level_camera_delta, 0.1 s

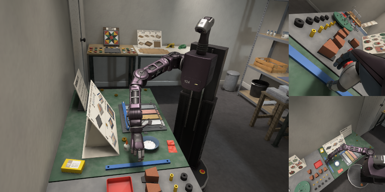R 24 698 703, 0 100 0, 19 0 -98, 38, tips 12 14 105, 19 64 106, 6 65 106, -8 34 55, -18 32 50. Base. Camera 765, 3 46 89, 100 -7 0

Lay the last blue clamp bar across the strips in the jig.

R500525499500500500499t500501500i500500500m500500500r500500499l500500500 B500500500
